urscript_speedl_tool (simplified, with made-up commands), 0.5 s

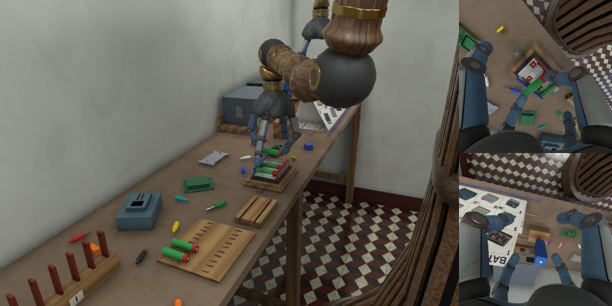R 330 236 1378, 0 100 0, -87 0 -49, 121, tips 0 -70 179, 70 0 179, 0 70 179, -70 0 179. L 113 412 1012, -1 100 -2, 89 0 -46, 59, tips 0 39 179, 116 0 177, 0 -40 179, -119 0 176. Base. Camera 513, -2 39 92, 100 5 0

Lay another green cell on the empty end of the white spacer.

right: speedl(in_tool([0.000, 0.000, 0.000, 0.00, 0.00, 0.00]), a=5)
right: rq_move(97)
right: set_thumb([0.000, 0.000, 0.000])
right: set_index([0.000, 0.000, 0.000])
right: set_middle([0.000, 0.000, 0.000])
right: set_ring([0.000, 0.000, 0.000])
left: speedl(in_tool([0.047, 0.005, 0.021, 0.00, 0.00, 0.00]), a=5)
left: rq_move(196)
left: set_thumb([0.000, 0.000, 0.000])
left: set_index([0.000, 0.000, 0.000])
left: set_middle([0.000, 0.000, 0.000])
left: set_ring([0.000, 0.000, 0.000])
set_base([0.000, 0.000, 0.000])
